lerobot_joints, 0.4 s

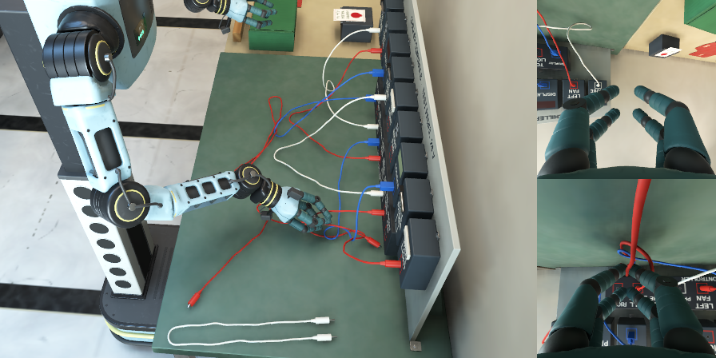R joints 8 31 -48 87 -35 -42 -7, 532 -202 58, 85 -6 -53, 7 100 0, 0, tips 19 -6 133, 19 8 133, -19 6 132, -19 -6 132. L joints 7 99 -76 136 -45 -71 46, 356 422 228, 87 31 -38, -34 94 0, 18, tips 18 18 131, 19 -17 131, -19 -17 131, -19 17 131. Torso joints 901. Base. Camera 465 -967 1112, -5 64 -76, 100 8 0
{"right_j1.pos": 8.2, "right_j2.pos": 31.1, "right_j3.pos": -48.4, "right_j4.pos": 87.0, "right_j5.pos": -35.1, "right_j6.pos": -41.9, "right_j7.pos": -6.5, "right_grip.pos": 0, "right_thumb_x.pos": 18.8, "right_thumb_y.pos": -5.6, "right_thumb_z.pos": 133.0, "right_index_x.pos": 18.6, "right_index_y.pos": 8.1, "right_index_z.pos": 133.0, "right_middle_x.pos": -18.6, "right_middle_y.pos": 6.5, "right_middle_z.pos": 132.4, "right_ring_x.pos": -18.6, "right_ring_y.pos": -6.3, "right_ring_z.pos": 132.3, "left_j1.pos": 7.1, "left_j2.pos": 99.2, "left_j3.pos": -76.0, "left_j4.pos": 135.7, "left_j5.pos": -45.0, "left_j6.pos": -71.0, "left_j7.pos": 46.0, "left_grip.pos": 16, "left_thumb_x.pos": 18.2, "left_thumb_y.pos": 17.5, "left_thumb_z.pos": 130.9, "left_index_x.pos": 18.6, "left_index_y.pos": -17.1, "left_index_z.pos": 130.9, "left_middle_x.pos": -18.6, "left_middle_y.pos": -17.0, "left_middle_z.pos": 131.2, "left_ring_x.pos": -18.6, "left_ring_y.pos": 16.9, "left_ring_z.pos": 131.1, "t1.pos": 901.0, "forward.pos": 0.0, "left.pos": 0.0, "turn_left.pos": 0.0}

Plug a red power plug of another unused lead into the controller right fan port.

{"right_j1.pos": 7.4, "right_j2.pos": 40.3, "right_j3.pos": -47.1, "right_j4.pos": 105.0, "right_j5.pos": -23.4, "right_j6.pos": -49.5, "right_j7.pos": -15.6, "right_grip.pos": 0, "right_thumb_x.pos": 18.8, "right_thumb_y.pos": 12.5, "right_thumb_z.pos": 123.0, "right_index_x.pos": 18.6, "right_index_y.pos": -16.5, "right_index_z.pos": 119.3, "right_middle_x.pos": -18.6, "right_middle_y.pos": -16.8, "right_middle_z.pos": 118.8, "right_ring_x.pos": -18.6, "right_ring_y.pos": 16.8, "right_ring_z.pos": 119.1, "left_j1.pos": 7.1, "left_j2.pos": 99.2, "left_j3.pos": -76.0, "left_j4.pos": 135.7, "left_j5.pos": -44.9, "left_j6.pos": -71.0, "left_j7.pos": 46.0, "left_grip.pos": 17, "left_thumb_x.pos": 18.2, "left_thumb_y.pos": 17.7, "left_thumb_z.pos": 131.0, "left_index_x.pos": 18.6, "left_index_y.pos": -17.8, "left_index_z.pos": 131.2, "left_middle_x.pos": -18.6, "left_middle_y.pos": -16.9, "left_middle_z.pos": 131.5, "left_ring_x.pos": -18.6, "left_ring_y.pos": 16.8, "left_ring_z.pos": 130.7, "t1.pos": 901.0, "forward.pos": 0.1, "left.pos": 0.0, "turn_left.pos": 0.0}
